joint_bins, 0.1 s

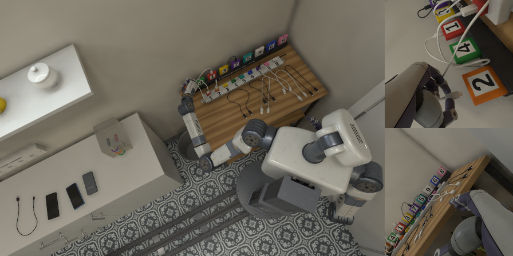R joints -25 12 -10 104 112 -45 -20, 346 -30 841, -3 100 2, 100 3 1, 96, tips 15 -12 123, 21 106 124, 4 106 125, -13 107 122, -28 104 102. L joints -33 25 64 104 81 -38 -115, 302 721 955, 46 81 -35, -88 48 -4, 2, tips 17 -34 107, 18 -57 109, 7 -45 65, -10 -43 57, -21 -41 52. Torso joints 723. Base. Camera -270 212 2256, 23 25 -94, 42 -90 -13

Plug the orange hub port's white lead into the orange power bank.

128 128 128 128 128 128 128 255 128 128 128 128 128 128 128 128 128 128 128 128 128 128 128 129 129 129 124 137 124 123 1 128 128 128 128 128 128 128 128 128 128 128 128 128 128 128 128 128 128 128
